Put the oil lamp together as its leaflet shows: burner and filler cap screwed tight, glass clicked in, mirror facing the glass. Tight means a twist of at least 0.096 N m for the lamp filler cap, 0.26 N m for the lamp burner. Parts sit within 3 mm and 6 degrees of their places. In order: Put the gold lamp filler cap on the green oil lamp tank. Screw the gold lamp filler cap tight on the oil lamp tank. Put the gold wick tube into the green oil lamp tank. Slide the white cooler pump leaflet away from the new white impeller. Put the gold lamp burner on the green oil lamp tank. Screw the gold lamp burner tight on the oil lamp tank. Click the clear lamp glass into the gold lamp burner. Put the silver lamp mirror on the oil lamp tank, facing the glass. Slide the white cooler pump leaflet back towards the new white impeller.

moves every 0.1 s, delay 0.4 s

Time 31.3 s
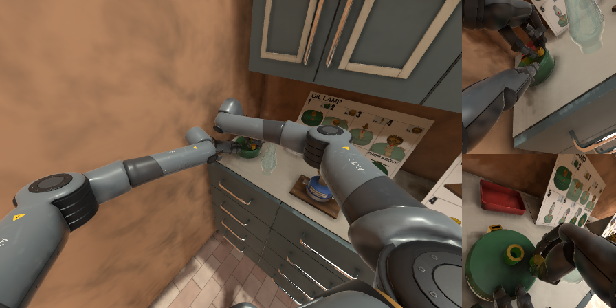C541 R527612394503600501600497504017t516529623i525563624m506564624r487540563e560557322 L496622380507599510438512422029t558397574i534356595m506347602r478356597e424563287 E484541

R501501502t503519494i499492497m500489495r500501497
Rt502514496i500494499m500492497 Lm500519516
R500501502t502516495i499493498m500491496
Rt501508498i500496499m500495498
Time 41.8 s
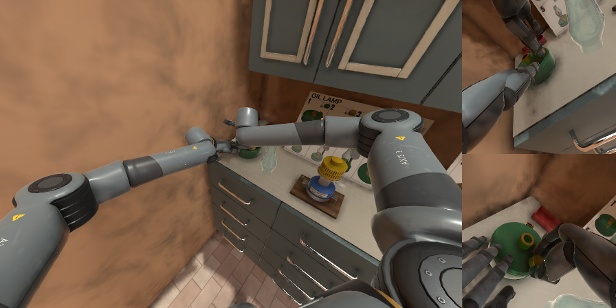C541 R527611393501600504559496581022t516527624i525565625m506565625r487540567e583544316 L496622380507599510438512422029t558397574i534356595m506347602r478356597e424562287 E484541

R501502503500543500500t505529489i499483494m500488495r500500497
R501502503499542499500t505527490i499484495r500500497
R502502503499538499500t505524491i499486495m500490496r500500497e448506500
R501502502500526500500t505522493i499487496m500491497r500500497
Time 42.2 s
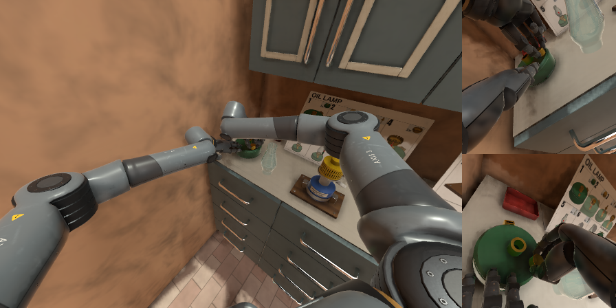C541 R527612393503600502594497533018t516529623i525564625m506563624r487540564e569549321 L496622380507599509438512422029t558397574i534356595m506347602r478356597e424563287 E484541

R501501502t504521493i499488496m500492497 Lm500519516
Rt504519494i499489496m500493497r500501497
Rt503513497i499492498m500495499
Rt503512497i499493498m500496499
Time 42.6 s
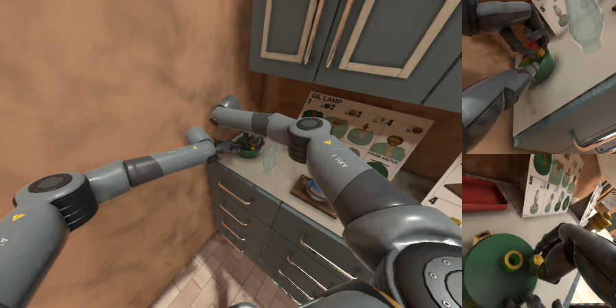C541 R527612393503600499597497476018t515529623i525564625m506563624r487540560e549553323 L496622380507599510438512422029t558397574i534356595m506347602r478356597e424563287 E484541

Rt501505499i500497500m500498500r500500501
R501502502500498500500t500501500i500501500m500500499r500499502
R501502502500492500500t500499500i500501500m500501500
R500502503499486500500i500502500m500502500e517491501
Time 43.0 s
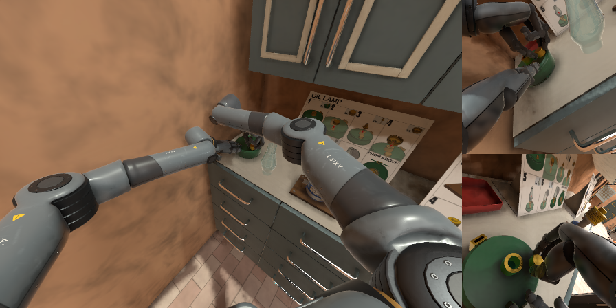C541 R527612393503600499596497472019t516528624i525564625m506563624r487541557e545553323 L496622380507599510438512422028t558397574i534356595m506347602r478356597e424563287 E484541

R500502502499473500500t500499500i500502500m500503500
R499501502500460500500t500497500i500505500m500505500
R500502500500452500500t500495500i501505500m500507500r500500504
R499501500500449500500m500504500r500500505
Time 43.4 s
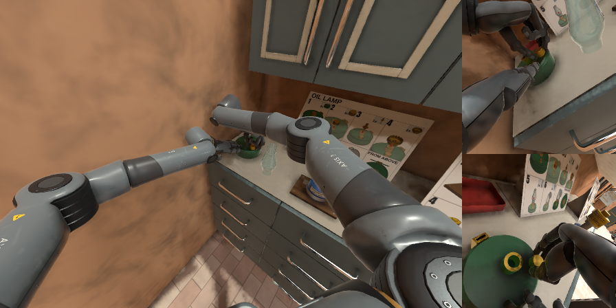C541 R527612393503600500598497480022t516526624i525565625m506564624r487540559e548553323 L496622380507599509438512422029t558397574i534356595m506347601r478356597e424563287 E484541

R499502500500448500500t501499500r500500506e550485486
R499502500499449500500r500500504 Lm500518516
R499501500499463500500
R499501501500484500500
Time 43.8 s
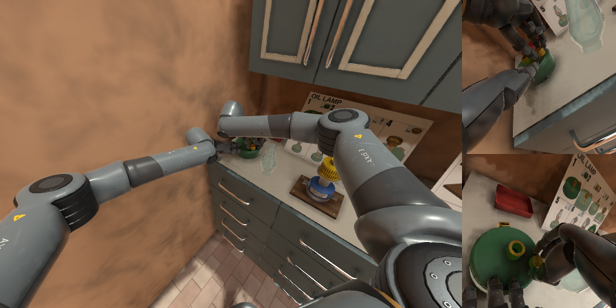C541 R527612393503600502592496538031t516523624i526570625m506571624r487540561e565547322 L496623380507599509438512422028t558397574i534356595m506347601r478356597e424563287 E484541

Rr500500501
hold
Rt500502499i500497499m500499500
Rt500506499i499493499m500495500
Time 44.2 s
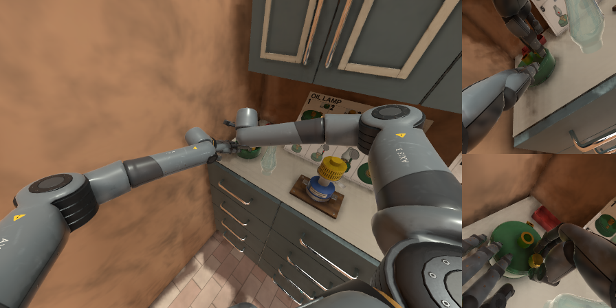C541 R527612393502600503553496585032t517522624i526571625m506571624r487540566e583542316 L496623380507599509439512422028t558397574i534356595m506347601r478356597e424563287 E484541

R501502503500501501500t500505500
R500502503500503500500m500495500
R500502502500504500500t500503500i500502500m500495500
R499502502499515500500t500501500i500499500m500497500e486500506
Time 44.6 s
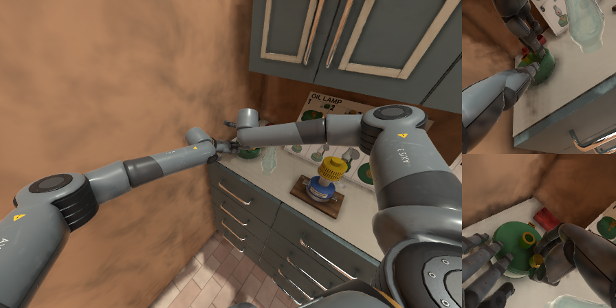C541 R527612393502600503553496585030t517523623i526570625m506571624r487540567e584542316 L496623380507599509438512422029t558397574i534356595m506347601r478356597e424563287 E484541

R500502502499530500500t502515496i499492498m500494497r500500498 Lm500518517
R499501503500540500500t503528490i499485496m500489495r500500497
R499502504500543500500t505537483i498481493m500484492
R500501504500543500500t505535484m500485493r500500497e457510510 Lm500517516
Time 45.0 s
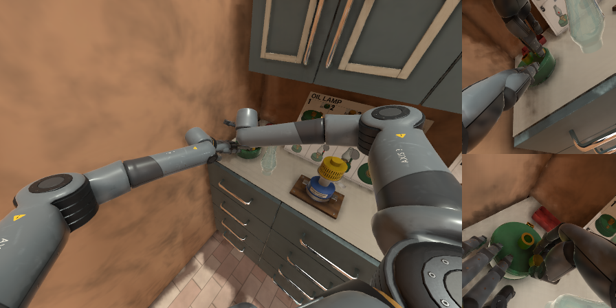C541 R527612393502600503558496582022t517527624i525567624m506565625r487540567e583543316 L496623380507599510438512422029t558397574i534356595m506347601r478356597e424563287 E484541

R501501503500543500500t506534485i498481494m500484493r500500497e455510507
R502500503500541500500t506532486i499482494 Lm500517516
R502501502499540500500t506530487i499483494m500485493r500500497e449511502
R502501502499530499500t506527489i499486495m500487494 Lm500517516
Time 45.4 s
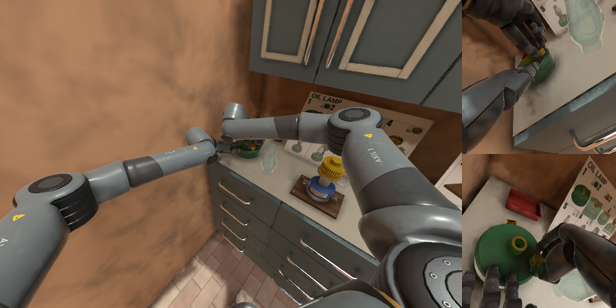C541 R527613393503600501593497537017t515530623i525565624m506564624r487540564e570546321 L496623380507599509438512422029t558397574i534356595m506347601r478356597e424563287 E484541

R501500502500514499500t505524491i499487496m500489496r500500497
Rt504522492i499488496m500490496r500501498
Rt503521493i499489497m500491497r500501498
R501501502500500500500 Lm500517515
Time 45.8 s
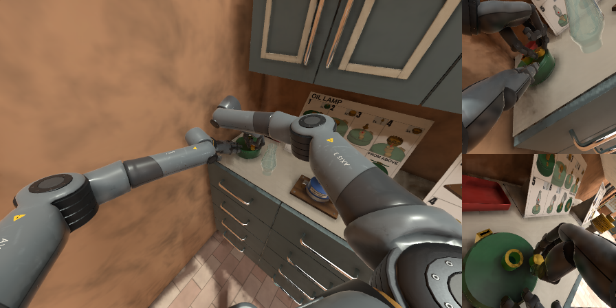C541 R527613393503600499598497479017t516530623i525564624m506563624r487540560e550551323 L496623380507599509438512422029t558397574i534356595m506346601r478356597e424563287 E484541

Rt502511497i500494498m500496498
R501501502500498500500t500501500i500499500m500500499r500499501
R501501502500494500500t500499500i500501500m500501500 Lm500519517
R501501502500489500500t500499500i500502500m500502500e517491502
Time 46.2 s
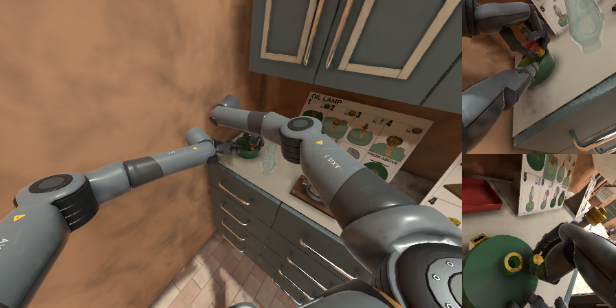C541 R527613393503600499596497472018t517529623i525565625m506563624r487541558e544552322 L496623380507599509438512422029t558397574i534356595m506346601r478356597e424563287 E484541

R500501502500478500500t500499499i500502499m500502500
R499501502500463500500t500499500i500503500m500503500
R500502501499453500500t500495500i500505500m500506500r500500503e550481496
R500502500499449500500t500496500m500506500r500500505
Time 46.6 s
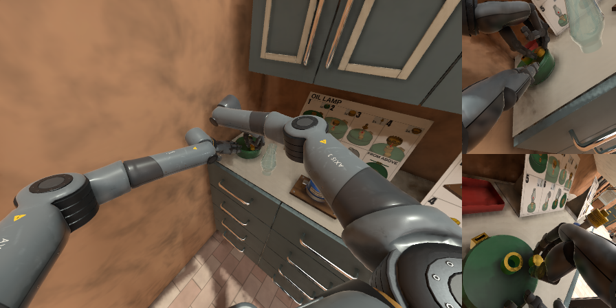C541 R527613393503600500597497478022t516526624i525566625m506564624r487540558e546552323 L496623380507599509438511422029t558397574i534356595m506346600r478356597e424563287 E484541

R499502499500448500500m500503500r500500506
R499502500500448500500r500500505e548487484 Lm500519517
R499502500499458500500
R499501501500478501500r500500502 Lm500520518
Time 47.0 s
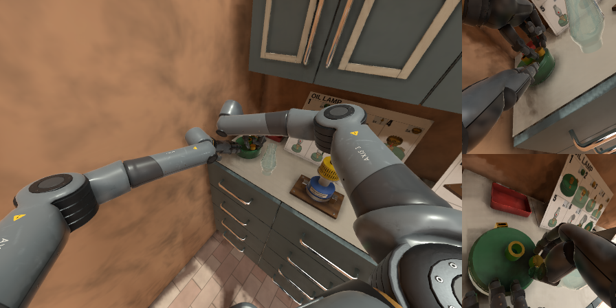C541 R527613394504600501594496533029t516524623i526570624m506569624r487540560e562545322 L496623380507599509438511422029t558397574i534356595m506347601r478356597e424563287 E484541

R499501502500494501500
hold
hold
R501502503500501500500t500504500i500496500m500496500
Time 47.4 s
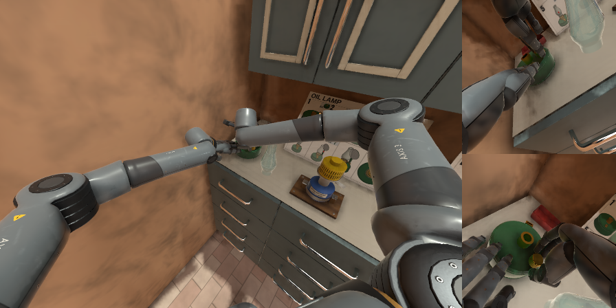C541 R527612393503600503554496584032t516522623i526571624m506571624r487540566e581539317 L496623380507599509439511422029t558397574i534356595m506347601r478356597e424563287 E484541

R501502503500502500500t500509500i499491500m500491500
R500502502500503500500t501508499i500496499m500497499r500500499
R500502502499506500500t500499500i500499500m500500501r500500501
R500502502499520501500t501505499i500496499m500497499r500501500
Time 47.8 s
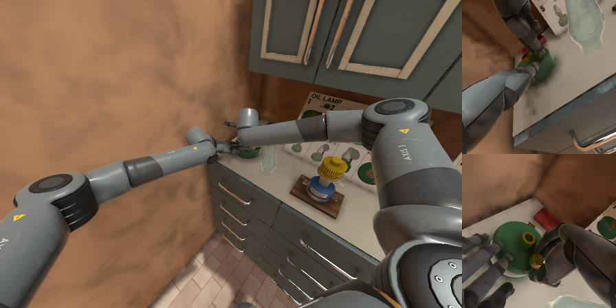C541 R527612393502600503553496585032t516522623i526571624m506571624r487540566e583539316 L496623380507599509438512422029t558397574i534356595m506347601r478356597e424563287 E484541

R500502503500534500500t502519494i499488497m500489497r500501498e469504512
R500502503500541500500t504532487i499482494m500484493r500500497
R500502503500542500500t505536484i498481493m500484493r500500497
R501502503499543500500r500500497
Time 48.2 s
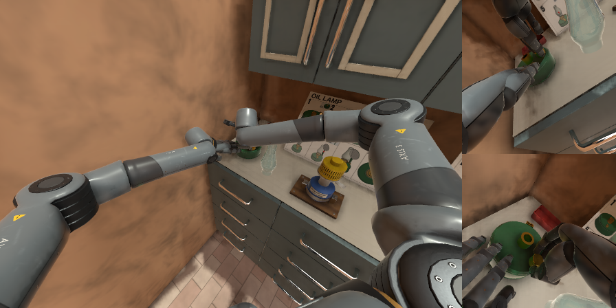C541 R527612393502600503560497580024t517527623i525567624m506567624r487540567e582540317 L496623380507599509438512422029t558397574i534356595m506347601r478356597e424563287 E484541

R501501503499543500500i498480493m500484493r500500497
R502502503500540499500t506534485m500485493r500500497 Lm500520518
R502502503500538499500t506532487i499482494m500486494r500500497
R502502502500526500500t506530488i499484495m500488495
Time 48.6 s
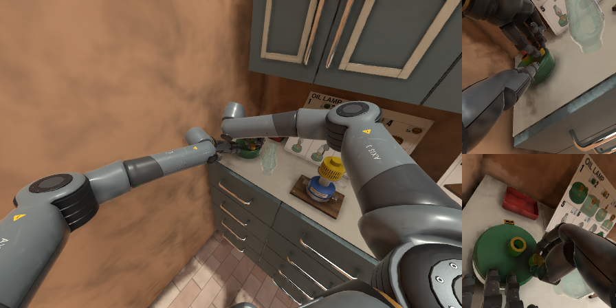C541 R527612393502600502594497533017t515530622i525565624m506563623r487541564e568543321 L496623380507599509438512422029t558397574i534356595m506347601r478356597e424563287 E484541

R501502502500510500500t506527490i499486496m500489496r500501497
Rt505525491i499487496m500490496
Rt505523492m500491496
Rt504519494i499489497m500493497r500501499
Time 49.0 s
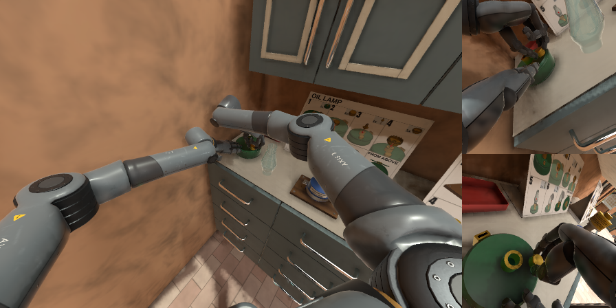C541 R527612393503600499597497476017t515529623i525564624m506563623r487541560e549551323 L496623380507599509438512422029t558397574i534356595m506347601r478356597e424563287 E484541

Rt501508498i500496499m500497499 Lm500521517
R502502503499498500500t499500500i500501500m500501500r500500501
R501502503499492500500t500499500r500499501e509493501
R500502503500486500500t500499500i500502500m500502500
